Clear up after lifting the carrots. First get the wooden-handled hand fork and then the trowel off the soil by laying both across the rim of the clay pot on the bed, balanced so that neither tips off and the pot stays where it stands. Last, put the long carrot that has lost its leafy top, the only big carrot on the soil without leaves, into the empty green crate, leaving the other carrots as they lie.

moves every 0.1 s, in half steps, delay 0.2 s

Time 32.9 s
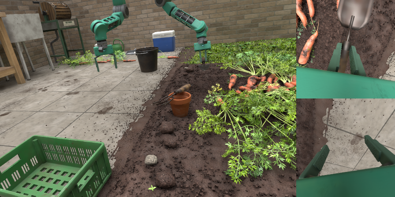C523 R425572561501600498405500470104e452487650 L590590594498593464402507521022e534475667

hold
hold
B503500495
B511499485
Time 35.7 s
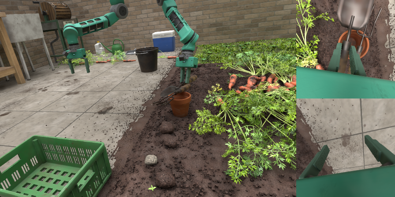C523 R381572562499600498403500526104e451487624 L537595502479593470429507570022e532477591

L500538498500498498500
L500520502
hold
hold
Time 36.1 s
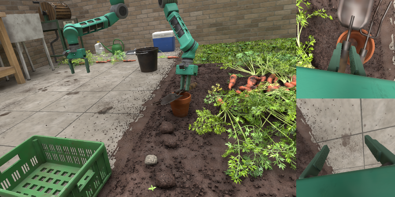C523 R381572562499600498403500526104e451487624 L536604501480593470428507569022e533480587

hold
hold
L502502498
L502506502
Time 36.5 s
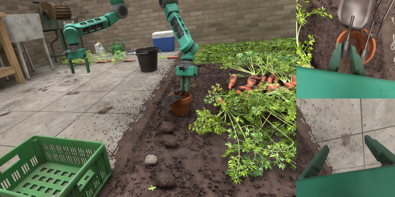C523 R381572562499600498403500526104e451487624 L537605502480593470428507569022e533480587

L503510504500502502500
L503512504
L502512502
L502510502
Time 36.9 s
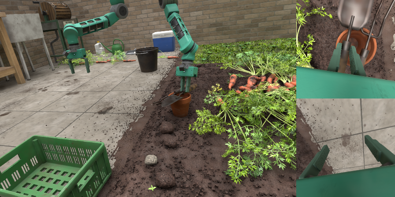C523 R381572562499600498403500526104e451487624 L537606502479593470429507570022e533481586

L502510500
L502510500
L500508500
L500504500
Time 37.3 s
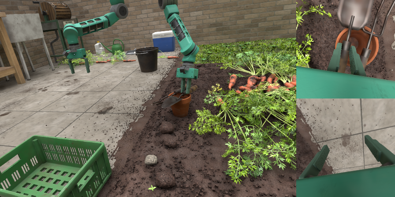C523 R381572562499600498403500526104e451487624 L537609502479593470429506570022e533481584

L500498500
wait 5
L500500502500500500511
hold
hold
L500500500
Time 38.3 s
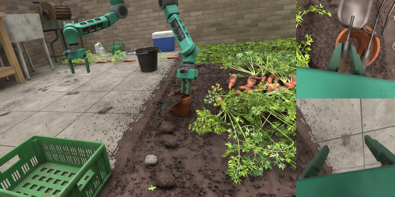C523 R381572562499600498403500526104e451487624 L537609502479593470429507570022e533481584

hold
hold
L500496500
L500474502
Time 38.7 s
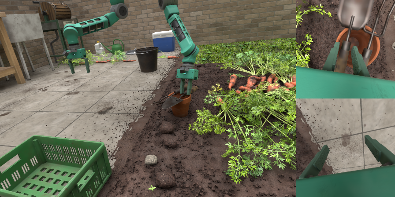C523 R381572562499600498403500526104e451487624 L537609502479593470429507570034e533481584

L500448502
L505422505
L507412509
L507420509
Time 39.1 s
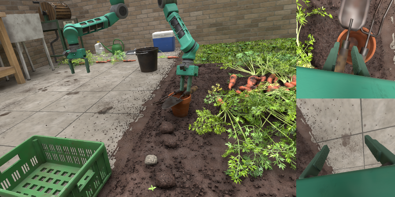C523 R381572562499600498403500526104e451487624 L538600503479593470429507570034e531478589

L507440505
L504468501
hold
hold
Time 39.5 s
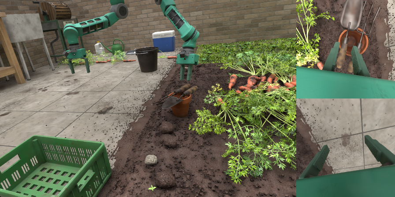C523 R381572562499600498403500526104e451487624 L539588504479593470429507570034e527473595

hold
hold
B496503503
B489508509
B481515516
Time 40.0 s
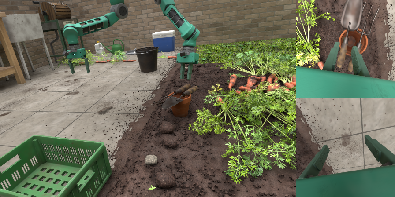C523 R381571562499600498403500526104e452487624 L539588504479593470429506570034e527473596

B474521523
B467526529
B460531535
B454535539
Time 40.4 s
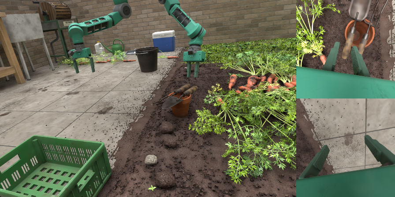C523 R395572560500600498402500519104e461487627 L556588513481593469424507565034e538473603

B451537542
B447540546
B444542548
B442543549
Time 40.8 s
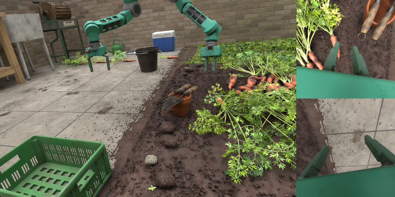C523 R422572560500600498400500507104e479487634 L587588532485593466417507555034e559473620

B443542548
B443541548
B447539546
B450537543
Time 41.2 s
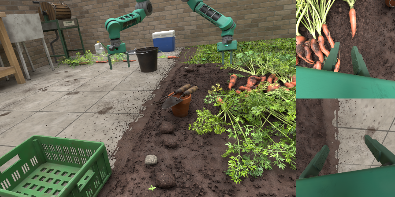C523 R454572564500600498400500493104e499487645 L622588560490593465410507543034e580473642

B455534539
B460531535
B467526529
B474521523
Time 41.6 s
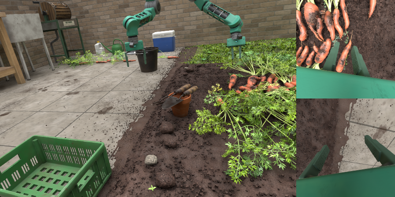C523 R478572570500600498402500481104e514487656 L646588586494593464406507532034e595473663

B481514517
B488507510
hold
hold
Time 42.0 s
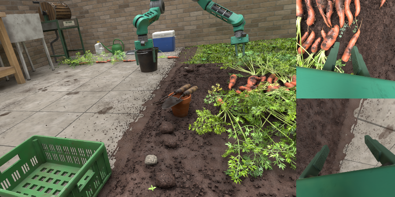C523 R489572574501600498403500476104e520487662 L655588599496593463404507527034e600473673

hold
hold
hold
hold
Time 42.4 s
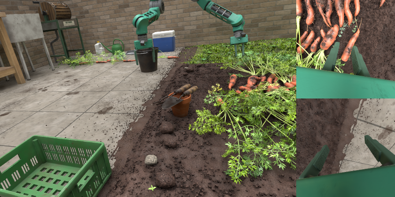C523 R488571573500600497403500476104e520487662 L654588598496593463404507527034e600473673

hold
hold
hold
hold
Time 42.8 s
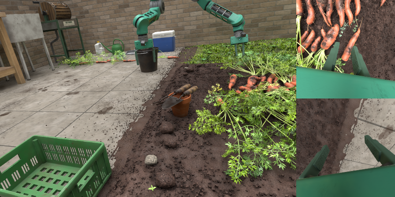C523 R488572574501600498403500476104e520487662 L654588599496593463404506527034e600473673

hold
L490502518499510504539
L478510531495518509500
L468538545492526511500
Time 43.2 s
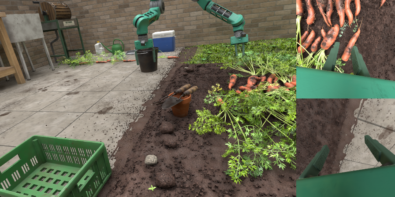C523 R488572574501600498403500476104e520487662 L654588600495593463404506529034e599473672

L468570547492526511500
L477598538495520509500
L489606522499512504500
L497594510500506502500
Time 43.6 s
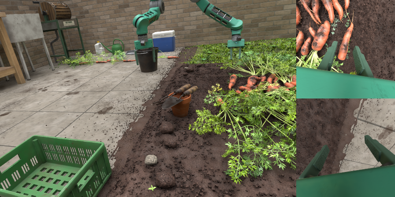C523 R488571574500600498403500476104e520487662 L648600608482590460410501543053e597477659

L499572506
L499540504
hold
hold
